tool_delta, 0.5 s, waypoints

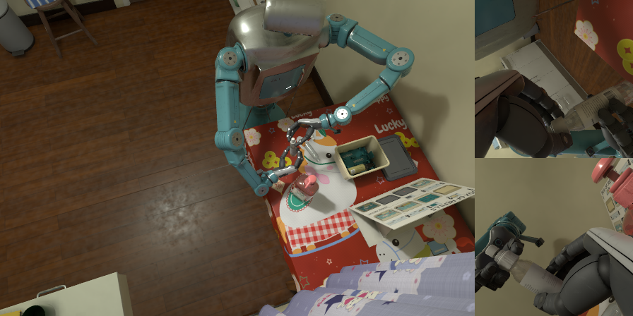R 282 1216 535, 28 -20 94, 92 -22 -32, 24, tips 15 26 124, 20 65 125, 3 66 126. L 273 1156 549, -59 41 -70, 68 -21 -70, 19, tips 15 -29 124, 21 -63 126, 4 -62 125. Base. Camera 2061, 3 93 38, 100 -3 0

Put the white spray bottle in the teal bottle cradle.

R500500500500500500485t503528490i500479492m500492497 L500503500541500512484t503474491i500519493m501509496 B500500500
